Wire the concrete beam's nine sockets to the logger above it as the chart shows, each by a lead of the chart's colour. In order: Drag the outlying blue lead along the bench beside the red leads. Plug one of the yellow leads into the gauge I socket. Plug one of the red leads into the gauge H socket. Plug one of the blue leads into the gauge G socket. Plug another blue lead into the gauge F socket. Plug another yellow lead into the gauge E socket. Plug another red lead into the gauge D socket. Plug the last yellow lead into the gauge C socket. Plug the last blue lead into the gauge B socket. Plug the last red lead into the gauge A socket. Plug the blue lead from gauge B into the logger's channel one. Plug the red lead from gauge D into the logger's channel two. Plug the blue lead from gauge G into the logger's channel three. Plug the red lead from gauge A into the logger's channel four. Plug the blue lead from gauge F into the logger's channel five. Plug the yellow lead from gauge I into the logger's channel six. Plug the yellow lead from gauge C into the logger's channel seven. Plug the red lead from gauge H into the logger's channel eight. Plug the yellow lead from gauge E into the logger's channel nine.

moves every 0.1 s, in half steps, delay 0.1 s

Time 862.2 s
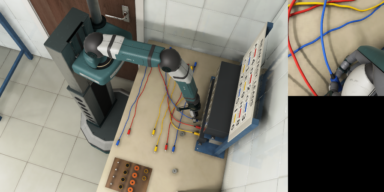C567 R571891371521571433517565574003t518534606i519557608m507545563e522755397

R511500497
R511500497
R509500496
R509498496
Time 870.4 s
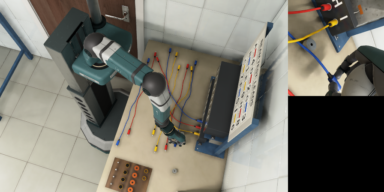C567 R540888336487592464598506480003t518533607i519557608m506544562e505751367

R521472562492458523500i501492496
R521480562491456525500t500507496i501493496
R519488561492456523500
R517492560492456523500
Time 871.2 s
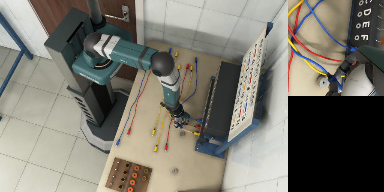C567 R547881361490581443583539540003t518533607i519558608m506545562e513740384

R515502560493454519500
R515504560493454517500
R519506559493454517500t500506496
R526510557493454517500t500508495i502491495
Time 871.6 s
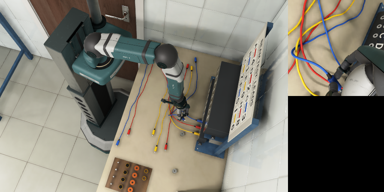C567 R551882373500577436559552562003t518533607i519558608m506545562e517739393

R535514555494454515500t500510494i502490494m500500501
R546520546494458513500t500512493i502488493
R560526533495464511500t501513492i501487492
R564526515498476508500t502514491i501485490
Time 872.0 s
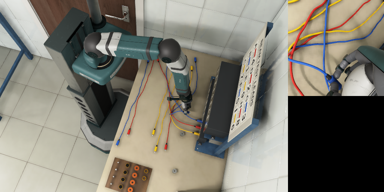C567 R559885383513575435530560574002t517534606i521557608m506545563e521743401

R560526500499490504500t502515491
R550522491t502517490i499483489
R536516491
R522508496
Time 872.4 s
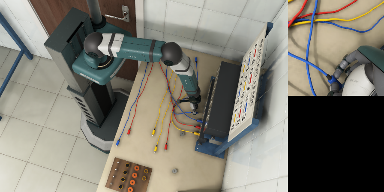C567 R571891382516574435522561576002t516534606i520558609m506545563e523752403

Rt504515491i502484490m500500499
Rt503511494i501487493
Rt503508496i501490495
hold
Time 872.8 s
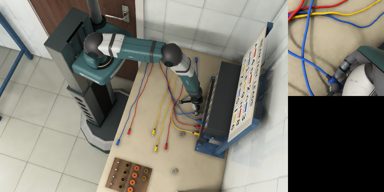C567 R573891382516574435523561576002t516534607i519558609m506545562e523755403

R503500497502506501500
R508502492505516504500
R511502491505518505500
R510500492503510503500
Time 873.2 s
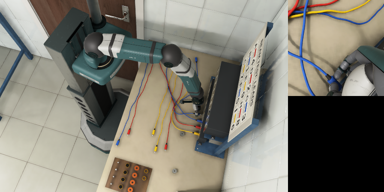C567 R574891381510576436527560575003t517533607i519557609m506545562e524756403

R509498496
R511498497
R511500497
R511500497
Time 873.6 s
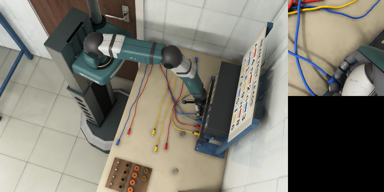C567 R576891380508577436529560575003t517533607i519557609m506545562e524757402

R511500497
R512498495t501510495i501489494
R512498495t502512493i502488492
Rt501514492i503486491
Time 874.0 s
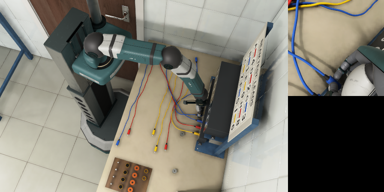C567 R578892380508577436528560575003t518533607i518557609m506545562e524759402

Rt501516491i504485490
Rt501517490i504483489
Rt501519489i504482488
Ri504482487
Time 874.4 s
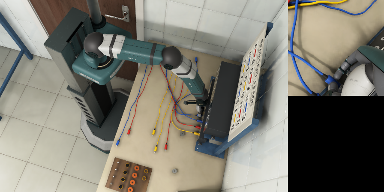C567 R578892379508577436528560575003t518533607i518557609m506545562e524759402

hold
Rt500512494i502488493
R500500500t500502499i500498499
R500500500t500498500i500502500
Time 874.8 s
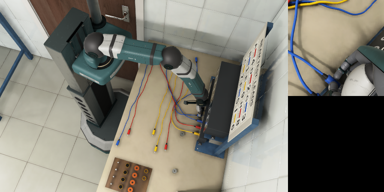C567 R578892379508577436528560575002t518534607i518557609m506545562e524759402

Rt500495501i499504500
R498502499t500493501i499509499m500499502
R494504498t499495500i499506499m500499506
R492504498t499506499i501493499m500499512
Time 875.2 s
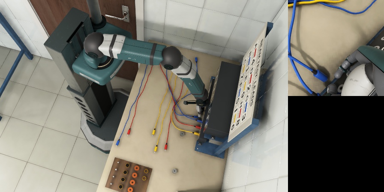C567 R578892379508576436529560575011t518528608i517564609m506544564e524759402

Rt499506499i501494499
R498500499t500505499i501494499
Rt500503499i501494499
Rt500501500i500495500
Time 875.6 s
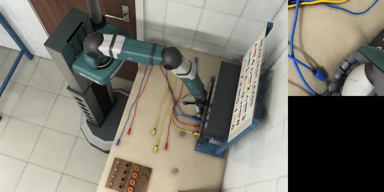C567 R577892379508576436529560575002t517534607i519558608m506543574e524759402

Rt500502500i500495500
Rt500503500i500497500
Rt500504500
Rt500504500
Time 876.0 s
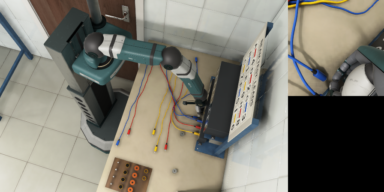C567 R577892379508576436529560575000t517537607i519552608m506543574e524759402

Rt500504500
Rt500505500
Rt500501499i500498499
Rt501502498i501497498m500500498
Rm500500497
R498496501499504496500m500500497
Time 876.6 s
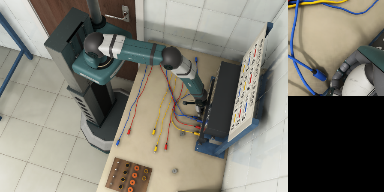C567 R577892379508576436529560575000t518540606i519551608m507543573e524759402

R497492503501508490500t500501499i500498499
R495490505500514485500t500495500i499506500m500499500
R495490505501516480500t499488500i498515501m500500502
R493492504502520476500t499484501i498515500
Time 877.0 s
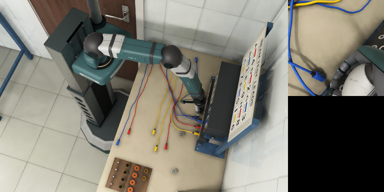C567 R577891380509576436539557572000t518538606i519554607m507543571e523756402

R491490504503522474500t499489499i498514500m500500502
R489492503503522472500t500492501m500500502
R491492502503520472500t500497500
R489494501505520474500
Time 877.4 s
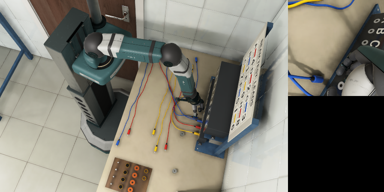C567 R575889381514575435560545566018t517523606i517570608m507543574e523752402

R490496499507520475500
R488498499507518475500
R488500497506516477500
R489502495506514479500
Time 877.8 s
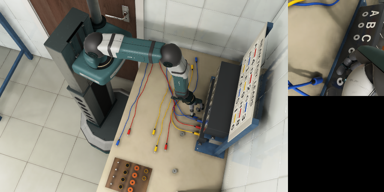C567 R573888381519575436576530558019t517523606i517571608m507543574e523752401

R491502495505514481500
R489502495505512481500
R491504495505510483500
R492512492504508486500
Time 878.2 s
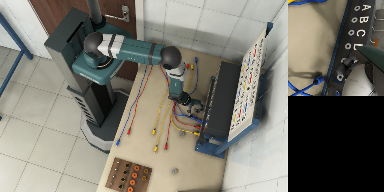C567 R571888380523574437585516550019t517523606i517571608m507543574e523754400

R494520490502506492500
R499530489501504496500
R501534490
R500532494500502500500
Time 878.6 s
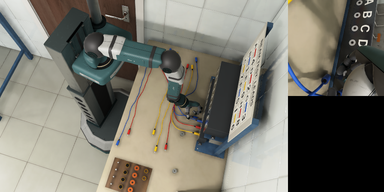C567 R571893378525574438588510547019t517523606i517571608m507543574e523760398

R499526498
R500520500t500499500
R500514500
R500508500
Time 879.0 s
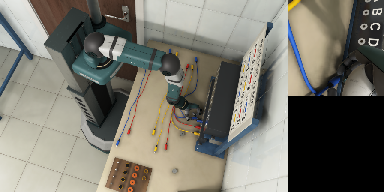C567 R570898377524574437588510546019t516523606i517571608m507543574e523766398

hold
hold
Rt501503501i500496500
R502502501t502504500i501495500
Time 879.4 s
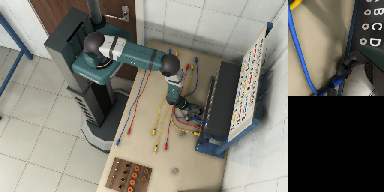C567 R570899377524574437588511546019t516523606i517570608m507543574e523767397

R504502501i501495500
Rt501498500i501495500
R502502501i500495500
Ri500495500
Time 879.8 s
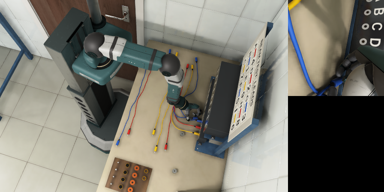C567 R571899377524574438588510546015t517524606i518565608m507543574e523767398

Ri500495500
R500502500i500495500
Ri500495500
Ri500495500
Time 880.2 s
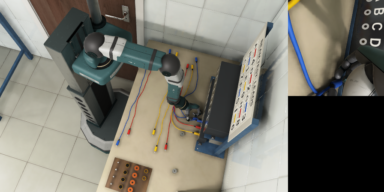C567 R571899377524574438588510546014t517522606i518559608m507543574e523767398

Ri500495500
Ri501495500
Ri501495500
Rt500503499i500497498
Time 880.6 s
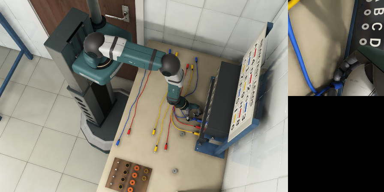C567 R571899377524574438588510546011t517522606i519553608m507543574e523767398

Rt501511498i502492495m500500497
R499500502t502517495i503488491
R497496512500498500500i502489494m500500497
R495488519500496500500t502514495i501490496m500500497
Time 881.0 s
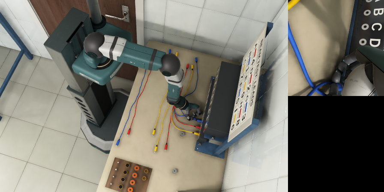C567 R571899378524574438588510547000t517532605i521545602m507543572e523767398

R490476522500496500500t501512496m500500497
R484466521500496500500t500508497i501493497m500500497
R478456511t501510496i502492494m500500497
R479458501500500500500t501511494i502490492m500500497
